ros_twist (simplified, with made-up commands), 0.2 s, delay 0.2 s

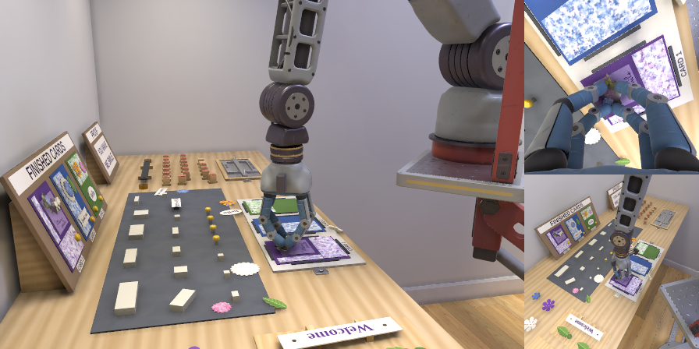R 516 304 27, 0 -4 -100, -96 -27 1, 10, tips 18 -13 146, 18 12 146, -18 6 145, -18 -8 145. Base. Camera 142 1018 351, 50 -83 -24, -86 -52 0

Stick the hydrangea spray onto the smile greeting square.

twist: {linear: {x: -0.001, y: 0.000, z: -0.024}, angular: {x: 0.00, y: 0.00, z: 0.00}}
gripper: {position: 0.000}
thumb: {thumb_x: 0.000, thumb_y: 0.000, thumb_z: 0.000}
index: {index_x: 0.000, index_y: 0.000, index_z: 0.000}
middle: {middle_x: 0.000, middle_y: 0.000, middle_z: 0.000}
ring: {ring_x: 0.000, ring_y: 0.000, ring_z: 0.000}
cmd_vel: {linear: {x: 0.000, y: 0.000}, angular: {z: 0.00}}
